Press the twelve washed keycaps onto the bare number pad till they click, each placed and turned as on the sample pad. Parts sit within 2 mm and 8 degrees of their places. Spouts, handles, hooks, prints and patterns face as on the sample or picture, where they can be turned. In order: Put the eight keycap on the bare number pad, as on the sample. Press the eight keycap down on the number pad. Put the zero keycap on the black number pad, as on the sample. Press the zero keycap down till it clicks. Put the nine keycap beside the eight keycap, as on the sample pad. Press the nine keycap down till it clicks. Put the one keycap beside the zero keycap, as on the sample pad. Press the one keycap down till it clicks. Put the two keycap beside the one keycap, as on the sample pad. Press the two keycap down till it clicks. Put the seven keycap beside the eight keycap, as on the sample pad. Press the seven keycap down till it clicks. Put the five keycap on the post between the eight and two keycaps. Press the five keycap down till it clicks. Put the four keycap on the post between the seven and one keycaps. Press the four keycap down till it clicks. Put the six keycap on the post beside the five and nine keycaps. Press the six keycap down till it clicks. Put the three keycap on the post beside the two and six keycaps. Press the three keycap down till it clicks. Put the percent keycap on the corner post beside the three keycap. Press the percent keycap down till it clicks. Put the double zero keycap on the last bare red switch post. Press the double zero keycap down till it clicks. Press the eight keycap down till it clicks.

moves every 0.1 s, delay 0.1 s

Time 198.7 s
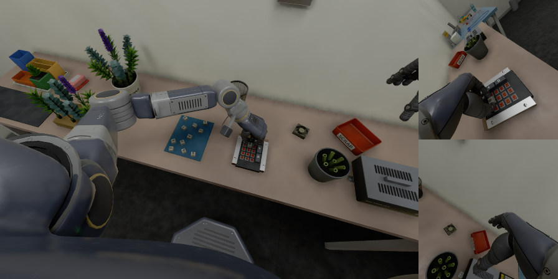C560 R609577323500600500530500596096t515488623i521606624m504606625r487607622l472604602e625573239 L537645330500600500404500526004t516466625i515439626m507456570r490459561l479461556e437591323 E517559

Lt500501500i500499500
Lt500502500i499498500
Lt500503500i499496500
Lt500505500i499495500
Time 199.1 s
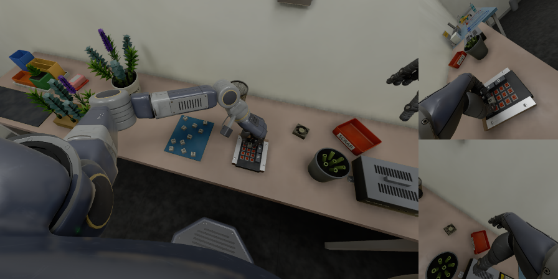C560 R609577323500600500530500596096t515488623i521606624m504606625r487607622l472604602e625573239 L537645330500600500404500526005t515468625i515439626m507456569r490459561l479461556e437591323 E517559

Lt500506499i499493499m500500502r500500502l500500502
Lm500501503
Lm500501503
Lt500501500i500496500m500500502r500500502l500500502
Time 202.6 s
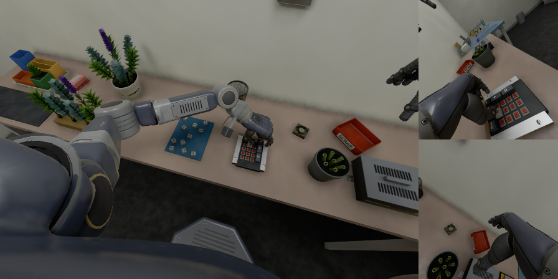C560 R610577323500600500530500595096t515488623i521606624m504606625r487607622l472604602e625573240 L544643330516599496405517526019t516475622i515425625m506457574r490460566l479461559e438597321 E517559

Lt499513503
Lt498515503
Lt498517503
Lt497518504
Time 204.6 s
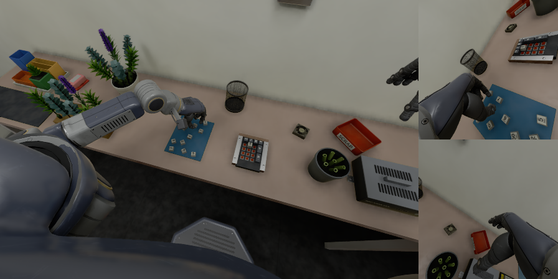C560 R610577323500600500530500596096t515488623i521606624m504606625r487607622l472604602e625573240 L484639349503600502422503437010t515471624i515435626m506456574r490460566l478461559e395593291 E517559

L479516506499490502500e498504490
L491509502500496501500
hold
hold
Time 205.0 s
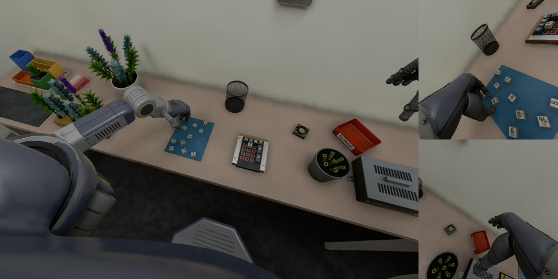C560 R610577323500600500530500596096t515488623i521606624m504606625r487607622l472604602e625573239 L472645352500600500435500424010t515471624i515436626m506456574r490460566l478461559e393595284 E517559

hold
hold
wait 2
L501500500
hold
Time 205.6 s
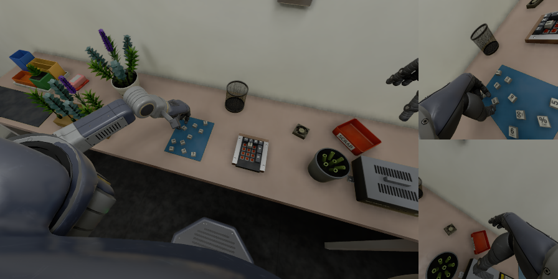C560 R610577323500600500530500596096t515488623i521606624m504606625r487607622l472604602e625573239 L472645352500600500435500424010t515471624i515436626m506456574r490460566l478461559e393595284 E517559

hold
hold
L501501498500501500500
L503503498500502500500
L502506499
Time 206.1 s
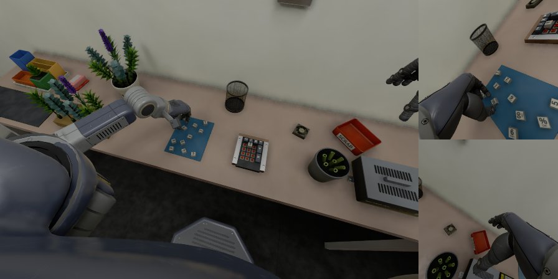C560 R610577323500600500530500596096t515488623i521606624m504606625r487607622l472604602e625573239 L473646352500600500435500424010t515471624i515436626m506456574r490460566l478461559e393595285 E517559

L500508499
L499507499
L499504499
L500502499
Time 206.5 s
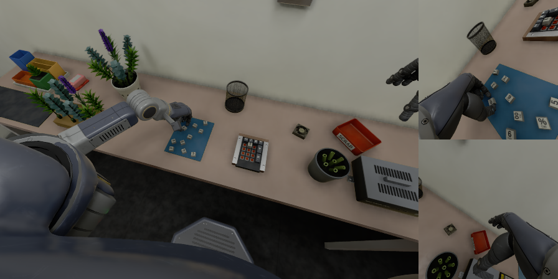C560 R610577323500600500530500596096t515488623i521606624m504606625r487607622l472604602e625573239 L473649352500600500434500425010t515471624i515436626m506456574r490460566l478461559e394597284 E517559

hold
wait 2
Lt500495500i501506500
hold
Li501507500
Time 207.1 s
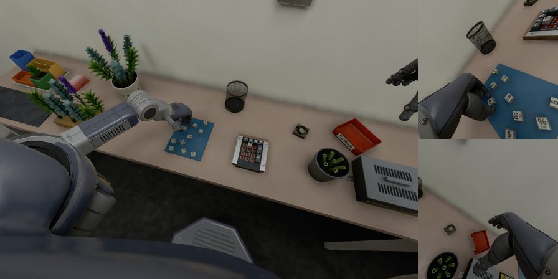C560 R610577323500600500530500596096t515488623i521606624m504606625r487607622l472604602e625573239 L474649352500600500434500425009t515470624i515437626m506456574r490460566l478461559e394597284 E517559

Lt500499500i500503499
Lt501497499i501505498m500500498r500500498l500500499
Lm500500497r500500497l501500498
L501495498500503500500t501494499i501505499
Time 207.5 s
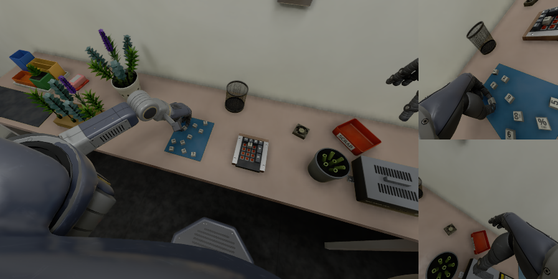C560 R610577323500600500530500596096t515488623i521606624m504606625r487607622l472604602e625573239 L474649352500600500434500425005t515468625i516441626m506456574r490460566l478461559e394597284 E517559

L505486495500508500500m500500497r500499497l501499498
L511481492500515500500t500495499
L516483489500523500500
L520487487500529500500
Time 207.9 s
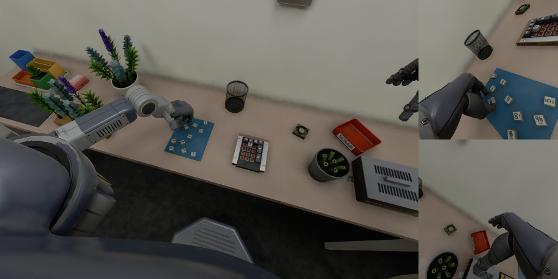C560 R610577323500600500530500596096t515488623i521606624m504606625r487607622l472604602e625573239 L476644350500600500425500434004t515467625i516441626m506456570r490459562l479460556e393593287 E517559

L521490486500530500500
L521492486500530499500
L521494486500530499500
L521495486500530500500e516495525
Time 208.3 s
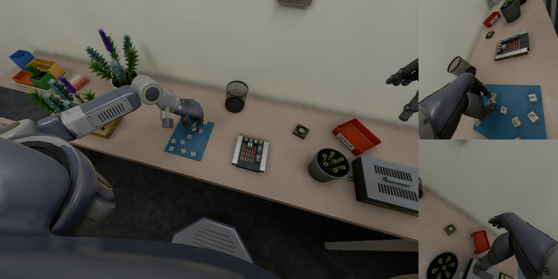C560 R610578323500600500530500596096t515488623i521606624m504606625r487607622l472604602e625573239 L485640345500600500404500473004t515468625i516441626m506456570r490459562l479460556e396588296 E517559

L521496486500530500500e519495526
L521496486500530500500e522498525
L520497486500529500500e525498525
L520498486500529500500e528498525
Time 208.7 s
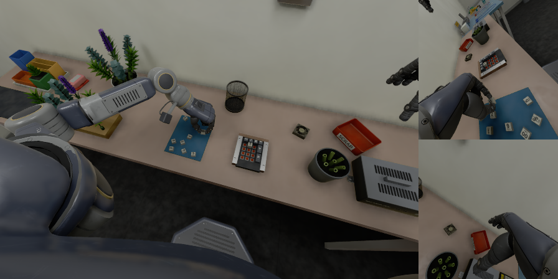C560 R610577323500600500530500596096t515488623i521606624m504606625r487607622l472604602e625573239 L495638339500600500402500518004t515468625i516441626m506456570r490459562l479460556e404586307 E517559

L521498486500530500500e530497524
L521499486500530499500e533497523
L521499486500529499500e535496522
L520500486500529500500e538495521
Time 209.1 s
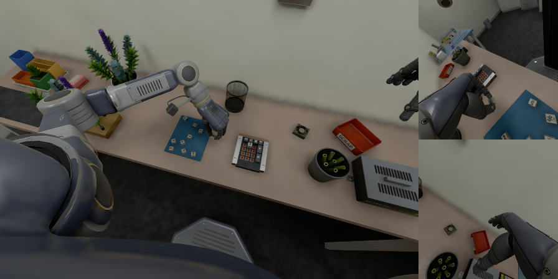C560 R609577323500600500530500596096t515488623i521606624m504606625r487607622l472604602e625573239 L503637334500600500416500555004t515468625i516441626m506456570r490459562l479460556e417585317 E517559

L520500486500530500500e540496518
L520500486500530500500e542495516
L520501486501529500500e544494514
L520502485501529500500e546493511
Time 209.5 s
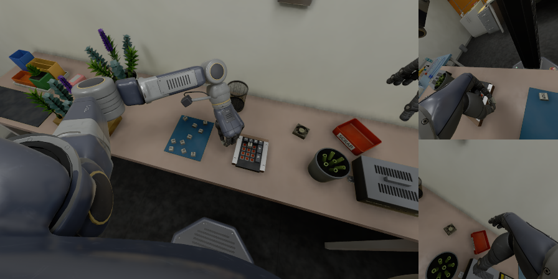C560 R609577323500600500530500596096t515488623i521606624m504606625r487607622l472604602e625573239 L512637328500600499449501586004t515468625i516441626m506456570r490459562l479460556e433582326 E517559

L520502486500530500500e547493507
L520503486500530500500e548494504
L521505486500529500500e548495500
L518506488500525500500
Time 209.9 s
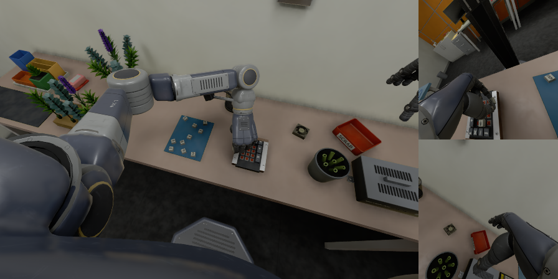C560 R609577323500600500530500596096t515488623i521606624m504606625r487607622l472604602e625573239 L521638322500600500492500600004t515468625i516441626m506456570r490459562l479460556e453580329 E517559

L512506491501518500500
L505505495501510499500
L500502498500504499500
Lt501495499i500504499m500500499r500500499l500500499
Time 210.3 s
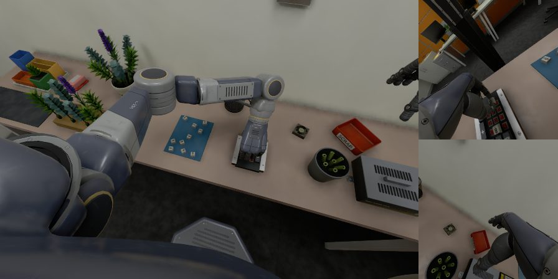C560 R609577323500600500530500595096t515488623i521606624m504606625r487607622l472604602e624573239 L529641318500600500527500596004t515468625i516441626m506456570r490459562l479460556e466579328 E517559

hold
hold
hold
hold
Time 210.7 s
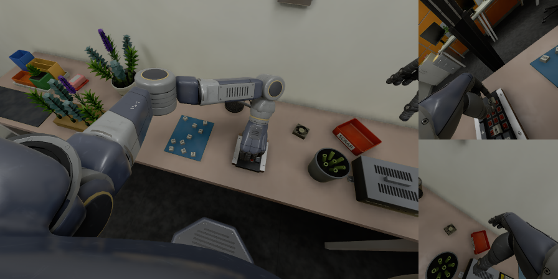C560 R609577323500600500530500596096t515488623i521606624m504606625r487607622l472604602e625573239 L529641317500600500527500596004t515467625i516441626m506456569r490459561l479460555e467579328 E517559

hold
hold
L498500499
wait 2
L498499500
L498500500
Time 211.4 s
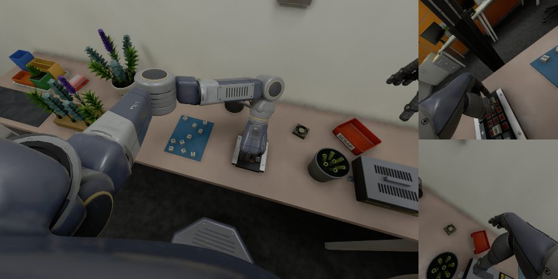C560 R609577323500600500530500596096t515488623i521606624m504606625r487607622l472604602e625573239 L529641317500600500527500596004t515467625i516441626m506456569r490459561l479460555e466579328 E517559

L498504499
L498508499
L498507499500501500500
L498505499
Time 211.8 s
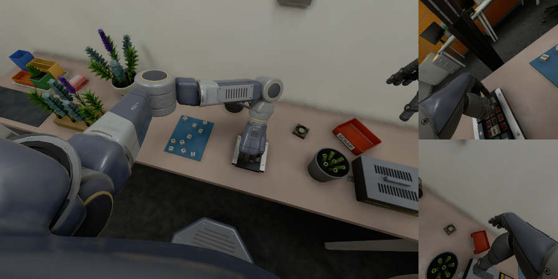C560 R609577323500600500530500596096t515488623i521606624m504606625r487607622l472604602e625573239 L528643318500600500527500596004t515467625i516441626m506456569r490459561l479460555e466580327 E517559

hold
hold
hold
Lt500497499i500502499
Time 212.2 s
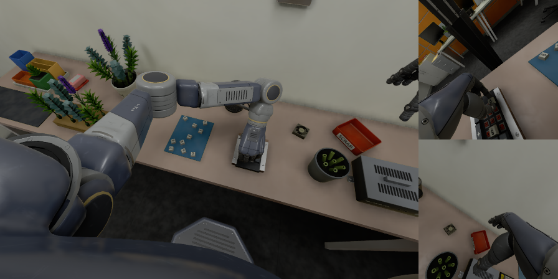C560 R609577323500600500530500596096t515488623i521606624m504606625r487607622l472604602e625573239 L528645317500600500528500596004t515467625i516441626m506456569r490459561l479460555e466581327 E517559

Lt500499500i500499500
L499500499t500502500i500498500
Lt500503500i500497500
Lt500505500i499496500
Lt500509500i499492500m500500501r500500501l500500501
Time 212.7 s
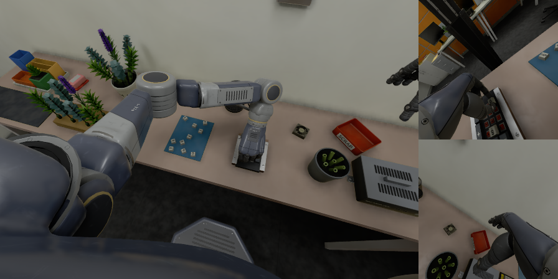C560 R609577323500600500530500596096t515488623i521606624m504606625r487607622l472604602e625573239 L528645317500600500528500596005t515468625i516440626m506456569r490459561l479460555e466581327 E517559

Lt500518500i500486500m500500502r500500502l500501502
Lt500518499r500501503l500501503
Lt500509499i500493499m500500502r500500502
Lt500499500m500500503r500500502
